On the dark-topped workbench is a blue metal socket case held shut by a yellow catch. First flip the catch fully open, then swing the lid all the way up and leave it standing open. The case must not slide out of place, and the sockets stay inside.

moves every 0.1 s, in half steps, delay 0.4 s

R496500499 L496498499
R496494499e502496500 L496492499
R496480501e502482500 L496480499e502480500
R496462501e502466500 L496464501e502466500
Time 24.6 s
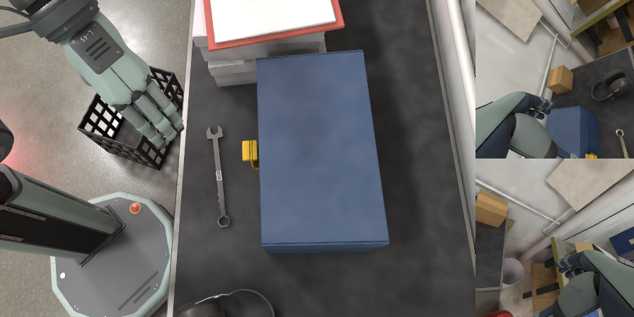C569 R419567202500600500570500429081t513490603i518589604m503590605r489590602e342545229 L458590301500600500430500572081t513510603i518411604m503411605r489410602e388537292

R496452501e504460502 L496454501e502458500
R494452499e504458502 L496452499e502456500
R496460499e501458496 L496458499e502458498
R496474499e499470494 L496472499e504470499
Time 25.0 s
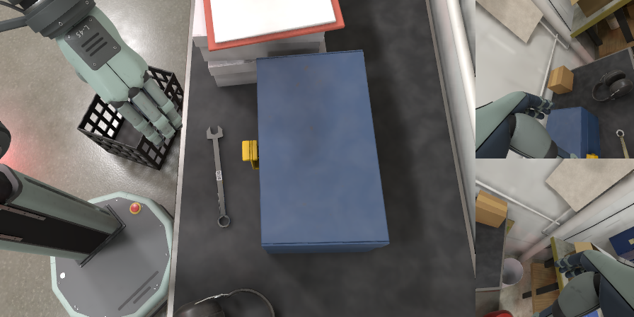C569 R419563202500600500570500429081t513490603i518589604m503590605r489590602e342541229 L458586301500600500430500572081t513510603i518411604m503411605r489410602e388533292

hold
hold
hold
hold
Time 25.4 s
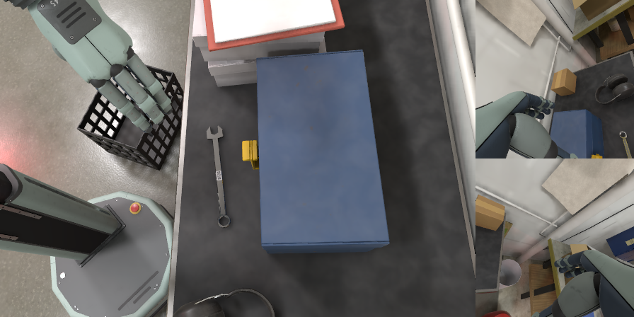C569 R419554202500600500570500429081t513490603i518589604m503590605r489590602e342533229 L458577301500600500430500572081t513510603i518411604m503411605r489410602e388525292

L496498501
L499514504500494500500
L509544509502478498500
L515568512502468498500
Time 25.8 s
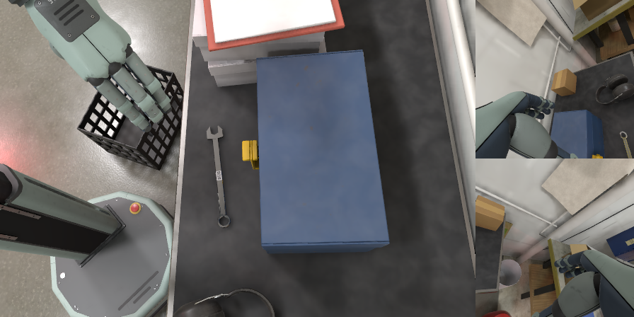C569 R419555202500600500570500429081t513490603i518589604m503590605r489590602e342533229 L458578301500600500430500572081t513510603i518411604m503411605r489410602e388525292

L515578512502464498500
L514578514502462498500e537524444
L512578516504462499500e552532438
L510578513504464499500e552536442
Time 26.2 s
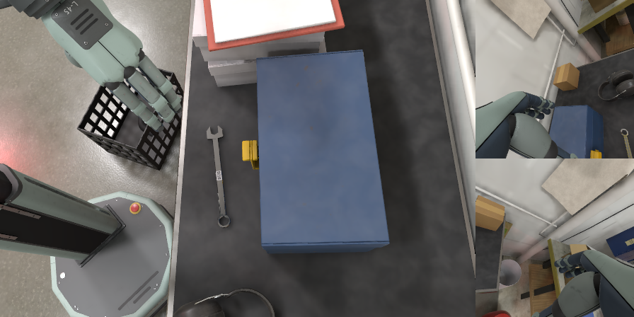C569 R419555203500600500570500429081t513490603i518589604m503590605r489590602e342533229 L460586303501600500421500562081t513510603i518411604m503411605r489410602e390526286

L509578511502464498500e544534453
L507578511502464498500
L507578509504464499500e539536467
L507578509504464499500
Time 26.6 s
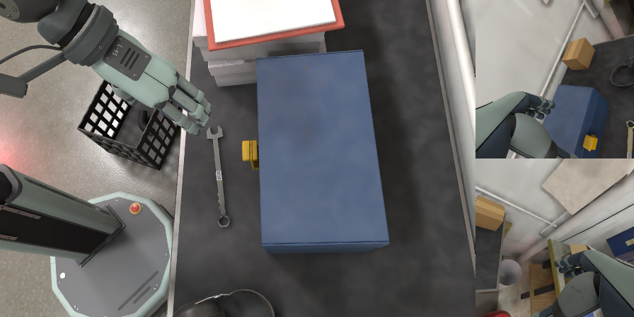C569 R419555202500600500570500429081t513490603i518589604m503590605r489590602e342533229 L464604305501600503407500538081t513510603i518411604m503411605r489410602e400532274

L505580509502464498500
L505580509502464498500
L505580507502464498500
L503572506502466498500
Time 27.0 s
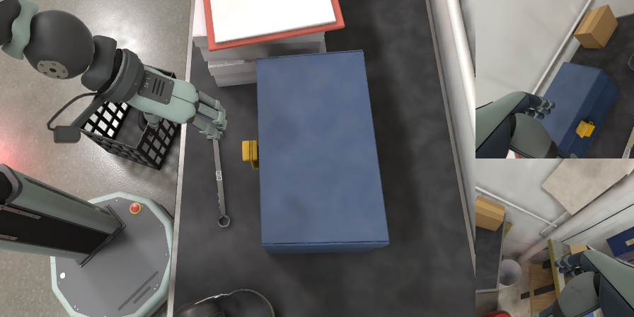C569 R419555203500600500570500429081t513490603i518589604m503590605r489590602e342533229 L466621307501600505401500512081t513510603i518411604m503411605r489410602e408540266

L501558504502472498500
L500538502502482500500
L498516502500492500500
hold
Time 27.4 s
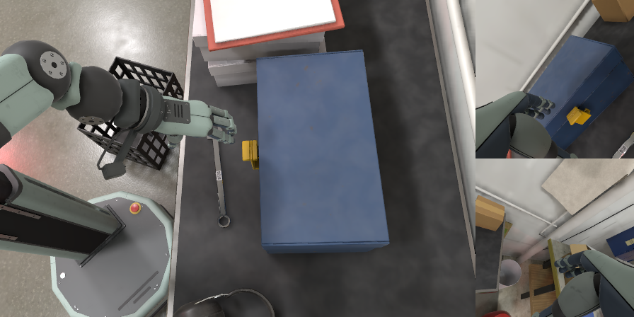C569 R419555202500600500570500429081t513490603i518589604m503590605r489590602e342533229 L468638309500600506401501485081t513510603i518411604m503411605r489410602e418554256

hold
hold
hold
hold
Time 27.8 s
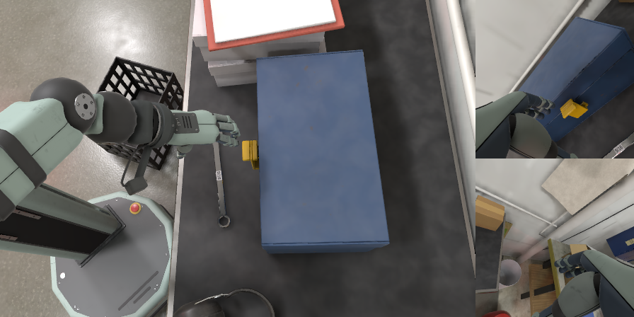C569 R419555202500600500570500429081t513490603i518589604m503590605r489590602e341533229 L469644309499600507403501477081t513510603i518411604m503411605r489410602e420560253

L496494498
L494494499
hold
hold
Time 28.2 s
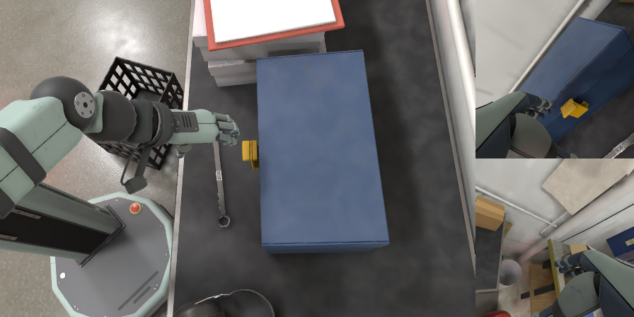C569 R419555202500600500570500429081t513490603i518589604m503590605r489590602e342533229 L469644309499600507403501477081t513510603i518411604m503411605r489410602e419560253

hold
L512534498503498494500e517550480
L525566495503498490500e530588470
L521566495
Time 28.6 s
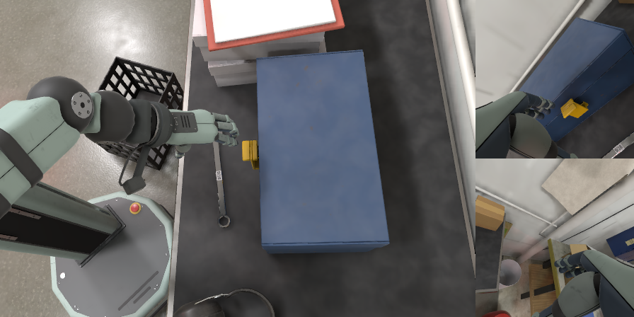C569 R419555202500600500570500429081t513490603i518589604m503590605r489590602e342533229 L468643309499600507403501477081t513510603i518411604m503411605r489410602e419559253

L510548499
L500534502
L492526501
L486526500
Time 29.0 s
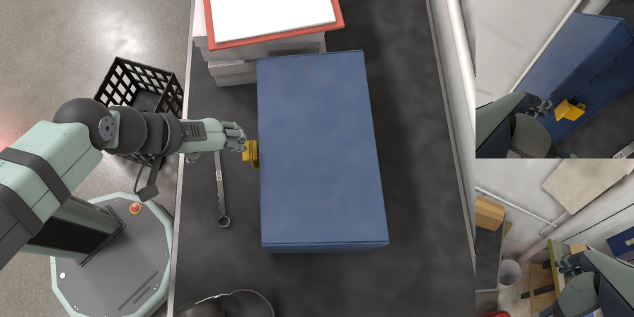C569 R419555202500600500570500429081t513490603i518589604m503590605r489590602e342533229 L472654308503600508403505476081t513510603i518411604m503410605r489410602e424572249

L484530500
L482530502498500512500m499505503
L480530501496500518500m499508504
L475530503495498522500i500506503m500512505
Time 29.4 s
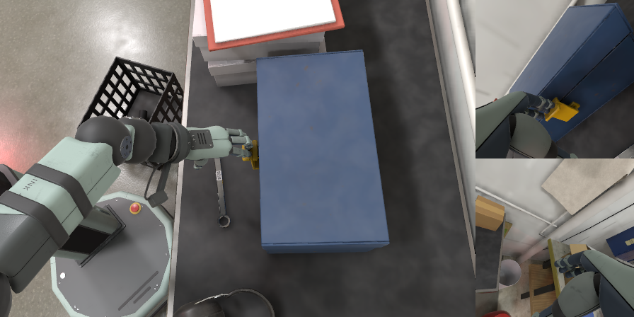C569 R418554202501600500570500429081t513490603i518589604m503590605r489590602e342533229 L472658308506599509403508477081t513510603i518409604m504406603r489410602e425578247

L471530504493498525500i500508503m500516505
L467530504492498527500i500511504m499520506
L465528504492498527500i500512504m499523506
L483504504495500520500i500499500m500506501
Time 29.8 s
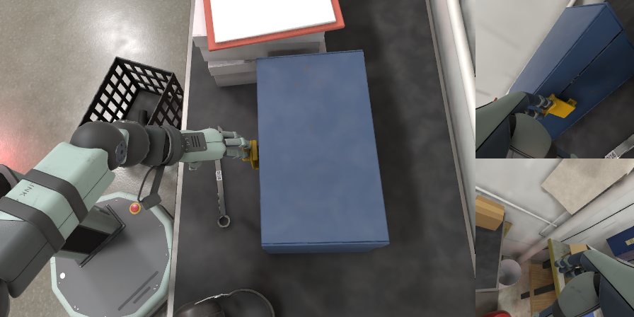C569 R418555202500600500570500429081t513490603i518589604m503590605r489590602e342533229 L470659308505599509403507477081t513510603i518404601m504397601r489410602e425578247

L486486500496500514500i500494498m500497499
L492474499m500493499e496480503
L500470498500498500500e490484499
L502480500m500497499e494490501
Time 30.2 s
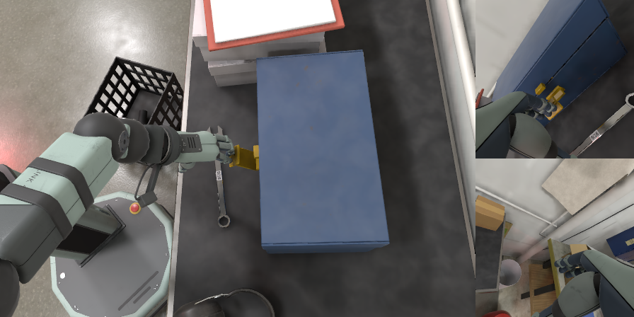C569 R419555203500600500570500429081t513490603i518589604m503590605r489590602e342533229 L464663309492599505403493477080t513511603i517418606m503417607r489410602e427574251

Le498498500
L500500502
hold
L498498500
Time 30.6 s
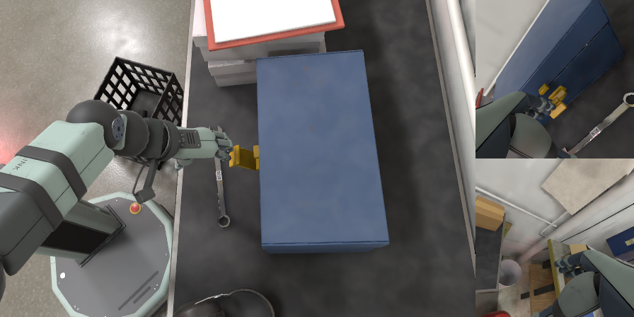C569 R418554202500600500570500428081t513490603i518589604m503590605r489590602e341532229 L464658308489599505403491476081t513510603i517414605m503411606r489410602e426570251

L508496499501502494500
L522498499502502488500
L528510500502502488500
L524522499501500490500
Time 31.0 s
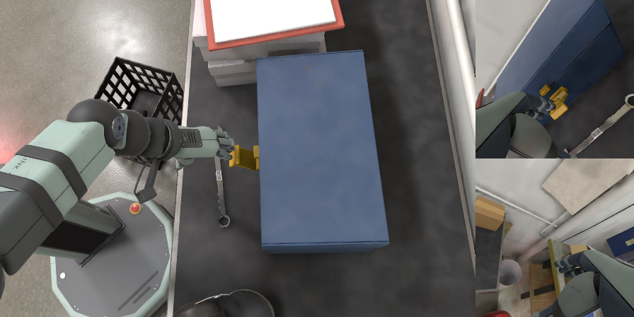C569 R419555203500600500570500429081t513490603i518589604m503590605r489590602e342533229 L465659309489599505403491476081t513510603i517414605m503410605r489410602e426570251

L514534502
L502540500
L492542501500500502500
L484542500499500504500i500497499
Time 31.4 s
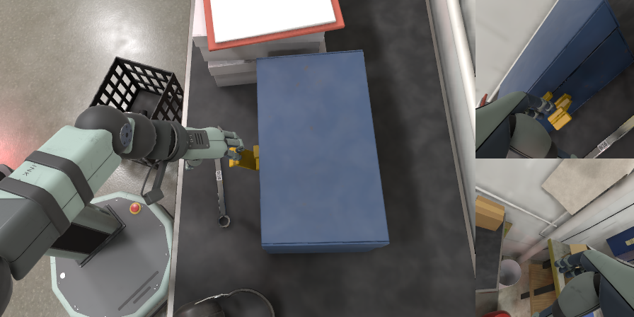C569 R419555202500600500570500429081t513490603i518589604m503590605r489590602e342533229 L470661308497600506403498477081t513510603i517414605m503410605r489410602e427575250

L482542502499500504500i501497499e507546495
L484540502i501497499
L488536500
L494526499501500496500i500499500m500502501
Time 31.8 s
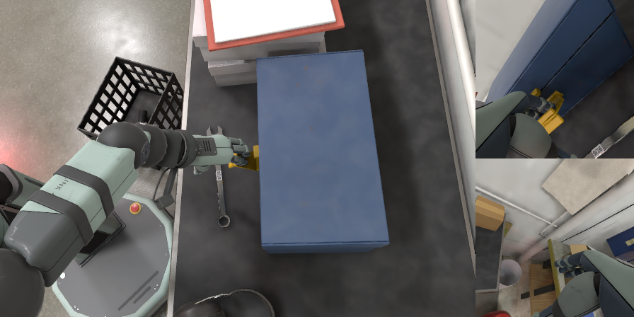C569 R419555202500600500570500429081t513490603i518589604m503590605r489590602e341533229 L470671308496600506403497477081t513511603i517412605m503410605r489410602e429584249

L492514499502500486500
L492508501503500480500m501501502e467538476
L496498501503500478500e467528474
L500488502503500474500m501503501e459528475
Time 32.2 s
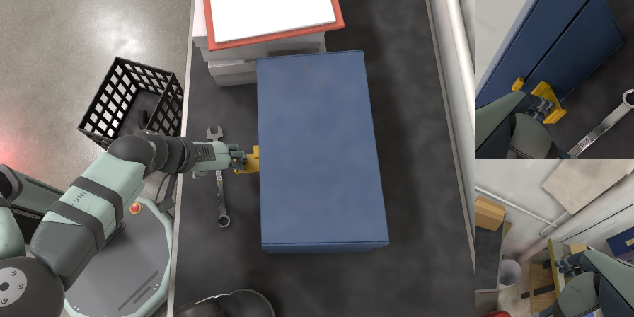C569 R418554202500600500570500429081t513490603i518589604m503590605r489590602e342533229 L468676308497600506403499477081t513511603i518410604m503410604r489410602e429592247

L498482502502500472500m500501500e448546469
L496480499501502474500m500500499e443562475
L496486498500502484500e462542485
Le486518496
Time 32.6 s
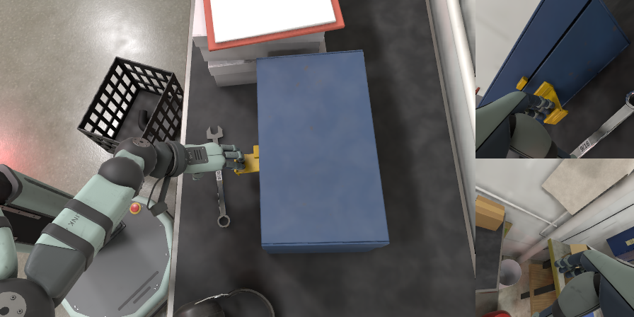C569 R419555203500600500570500429081t513490603i518589604m503590605r489590602e342533229 L469677309514599509404516477081t513511603i518411604m504411606r489410602e421599242

L500498500500500498500
hold
hold
hold
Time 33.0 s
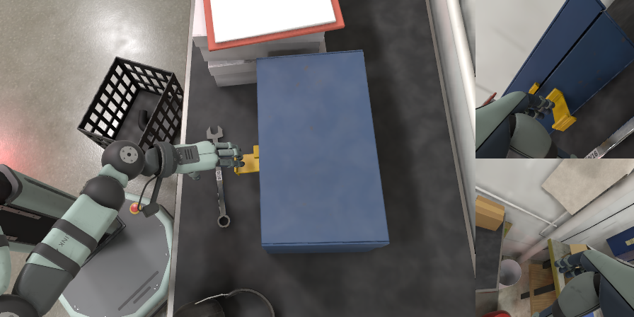C569 R418555202500600500570500429081t513490603i518589604m503590605r489590602e342533229 L468674308526596509406527478081t513511603i518411604m504411605r489410602e414608238

hold
L496500501
L496500501
hold
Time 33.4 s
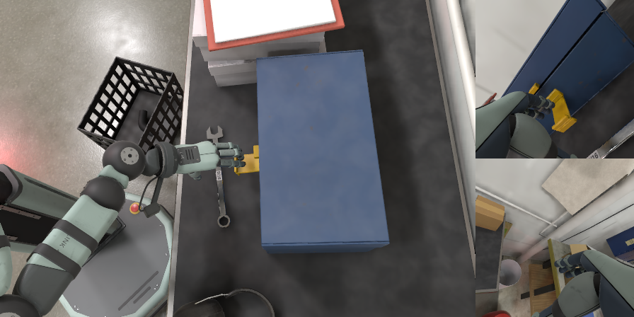C569 R419555202500600500570500429081t513490603i518589604m503590605r489590602e342533229 L469674308526596509406527478081t513511603i518411604m504411605r489410602e413608238

hold
R496500499
hold
L501498504501500494500e500512502
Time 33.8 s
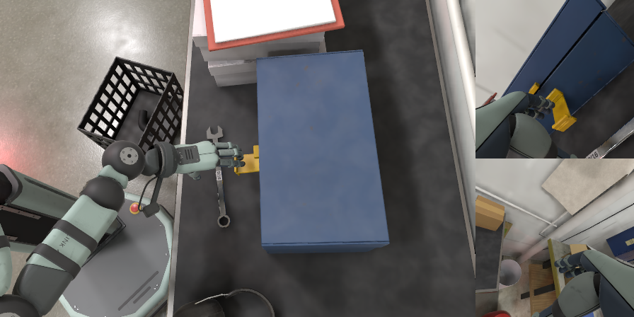C569 R419555202500600500570500429081t513490603i518589604m503590605r489590602e342533229 L469674308526596509406527478081t513511603i518411604m504411605r489410602e413609238

L514498504502500482500e493540505
L522498501503500474500e489558509
L527498497502500472500e496554514
L527498497503502474500e504540515
L522494499505502478500e508526513
L516488500505500480500e505516509
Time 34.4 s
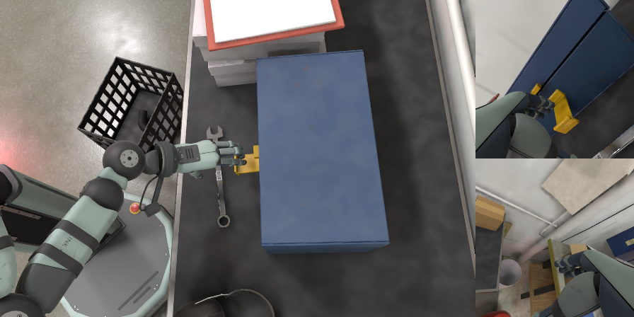C569 R419555202500600500570500429081t513490603i518589604m503590605r489590602e342533229 L471674309533594510409535478081t513511603i518411604m504411605r489410602e412616239

L510480501505500480500e503516508
L506472501505500480500m500494499e503512508
L506468501505502478500m500492499e509508507
L510462501505502476500m500491499e513504508
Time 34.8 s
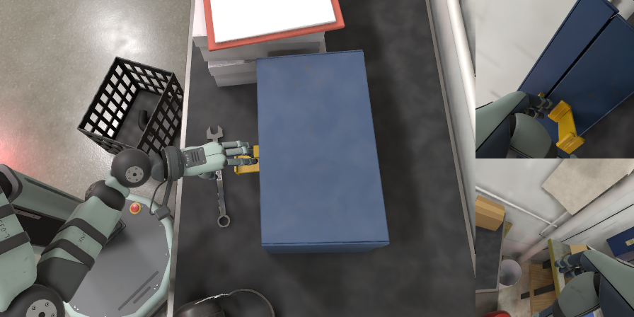C569 R419555202500600500570500429081t513490603i518589604m503590605r489590602e342533229 L477673309549586512416550480081t513511603i518411604m504414606r489410602e413622242

L514452502507500477500m500491498
L520442501507500479500m501491498
L528434502505500480500m501492498
L538430501504500484500m501493498
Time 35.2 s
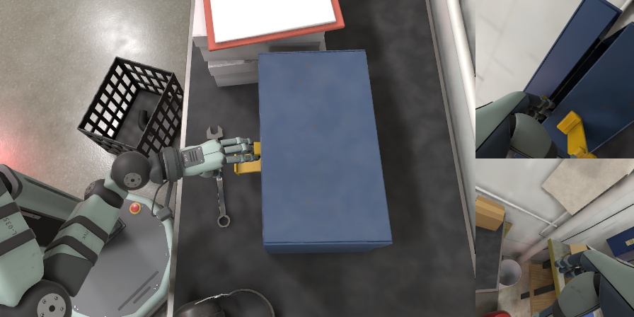C569 R419555202500600500570500429081t513490603i518589604m503590605r489590602e342533229 L479667309563576515426565482081t513511603i518411604m503414606r489410602e415625244

L546428500503500490500
L554432501
L558438501500502498500m501497499e553402513
L562442502e552390523
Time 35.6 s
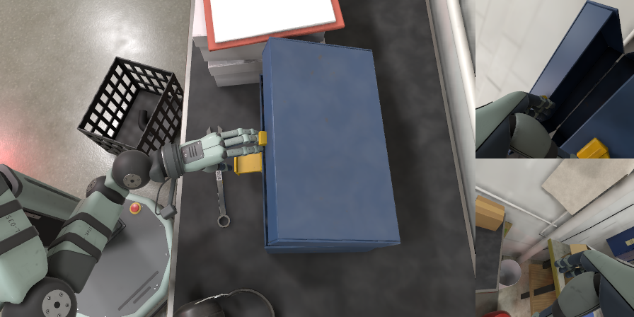C569 R419555202500600500570500429081t513490603i518589604m503590605r489590602e342533229 L486653309573566518436575484081t513511603i518411604m503409605r489410602e417621244

L564446502500500502500m501499500e534388520
L566452500499500504500m501500500
L569458499499500506500m500502501
L569464499499500506500m500502501
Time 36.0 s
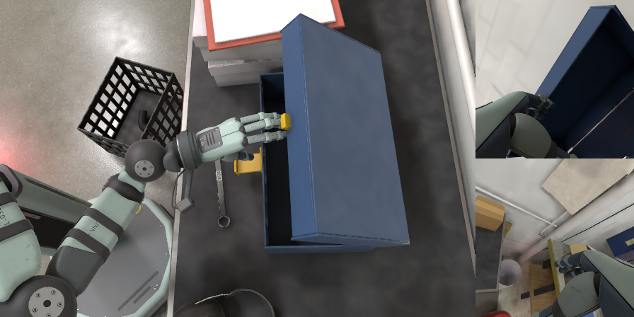C569 R419555202500600500570500429081t513490603i518589604m503590605r489590602e342533229 L499640309575564518438577485081t513511603i518411604m504406604r489410602e428602246

L568468501499500508500m500503501
L566474500499500510500
L564480500499500508500m500502500e517482524
L561488500499500506500e522504521
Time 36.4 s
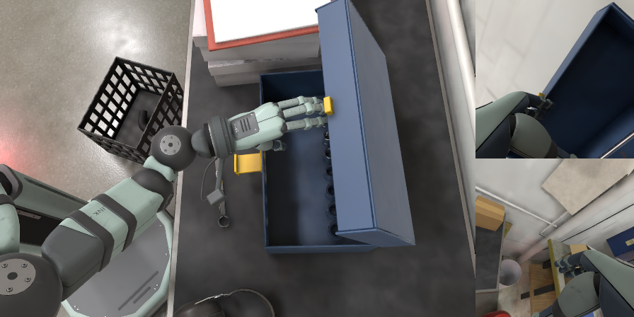C569 R419555202500600500570500429081t513490603i518589604m503590605r489590602e342533229 L515630310573566518436575484081t513510603i518411604m504408605r489410602e431582251

L554494501499500504500
L546498500499500504500
L540502501
L530502502
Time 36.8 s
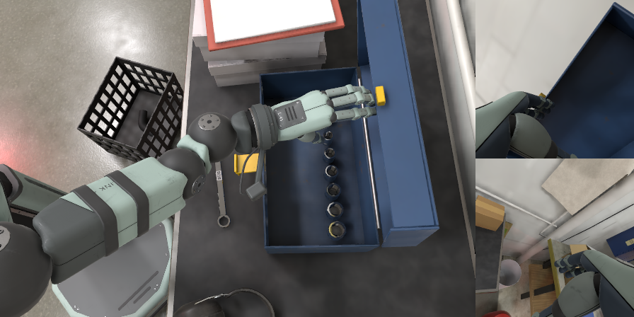C569 R419555202500600500570500429081t513490603i518589604m503590605r489590602e342533229 L528627310569570517432571483081t513510603i518411604m504410605r489410602e435577257

L514500500
hold
hold
hold
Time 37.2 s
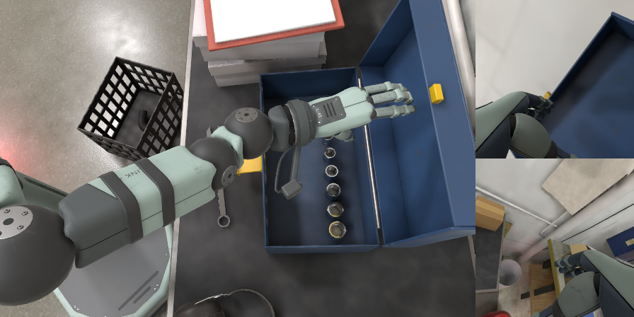C569 R419555202500600500570500429081t513490603i518589604m503590605r489590602e342533229 L539627310567572517430569483081t513510603i518411604m504410605r489410602e439579261

hold
L468496500498500502500
L436494500498500504500
L411486499497502508500
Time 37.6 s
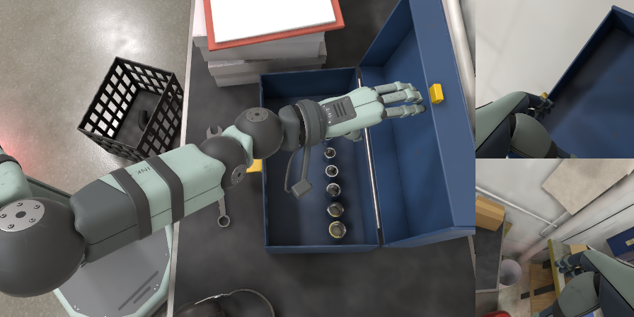C569 R419555202500600500570500429081t513490603i518589604m503590605r489590602e342533229 L540627310567572517430569483081t513510603i518411604m504410605r489410602e439579261

L400478497496500512500
L393472498496500514500e443450473
L397472499496500514500
L407472500498500512500
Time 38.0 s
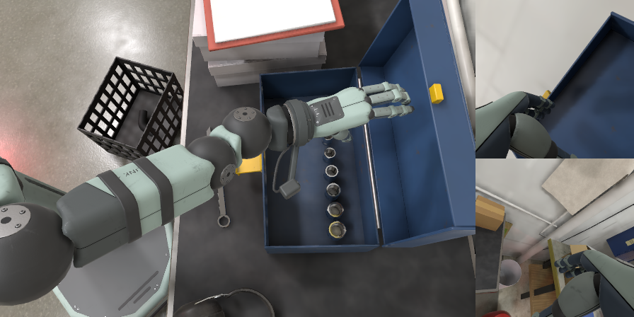C569 R419555202500600500570500429081t513490603i518589604m503590605r489590602e342533229 L531627309566574516429568482081t513510603i518411604m504410605r489410602e434574257

L419474500499500510500
L452484500
L482494500
L496498499500500502500
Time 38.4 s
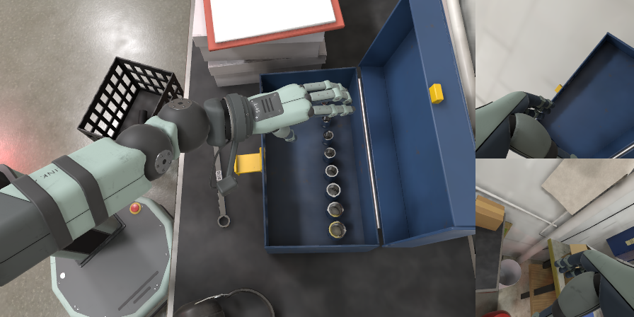C569 R419555202500600500570500429081t513490603i518589604m503590605r489590602e342533229 L509621309559580514423560481081t513511603i518411604m504410605r489410602e421562252

hold
L498498502
hold
hold
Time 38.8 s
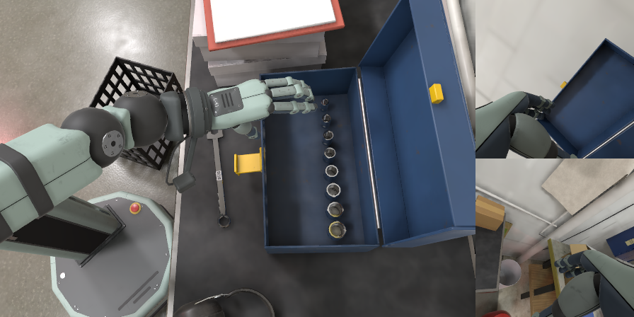C569 R419555202500600500570500429081t513490603i518589604m503590605r489590602e342533229 L501619309556582513421558481081t513511603i518411604m504410605r489410602e417558253

hold
hold
hold
hold
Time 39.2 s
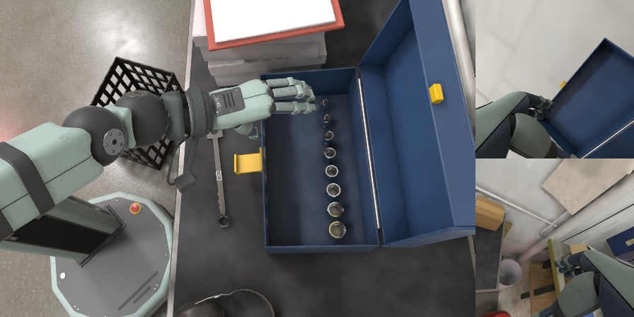C569 R419555202500600500570500429081t513490603i518589604m503590605r489590602e342533229 L501619309556582513420557481081t513511603i518411604m504410605r489410602e417558253

hold
hold
hold
hold
hold
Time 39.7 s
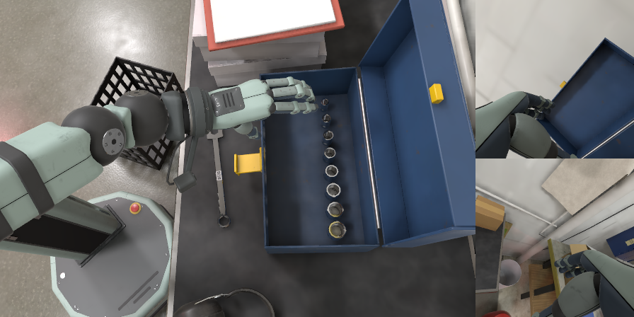C569 R419555202500600500570500429081t513490603i518589604m503590605r489590602e342533229 L501619309556582513420557481081t513511603i518411604m504410605r489410602e417558253

hold
hold
hold
hold
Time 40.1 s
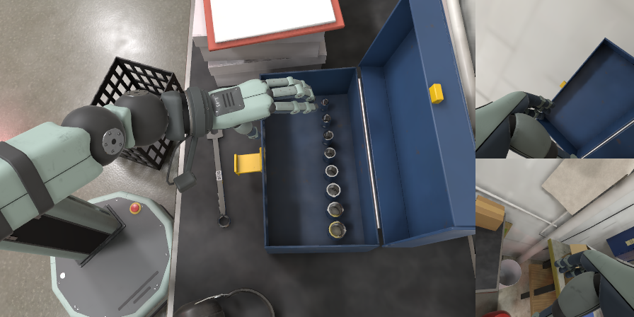C569 R419555202500600500570500429081t513490603i518589604m503590605r489590602e342533229 L501619309556582513420557481081t513511603i518411604m504410605r489410602e417558253

hold
hold
hold
hold
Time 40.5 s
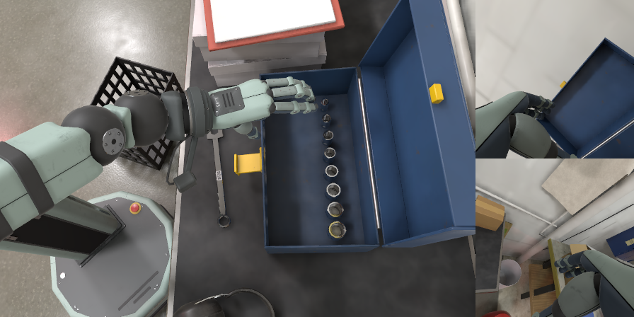C569 R419555202500600500570500429081t513490603i518589604m503590605r489590602e342533229 L501619309556582513420557481081t513511603i518411604m504410605r489410602e417558253

done
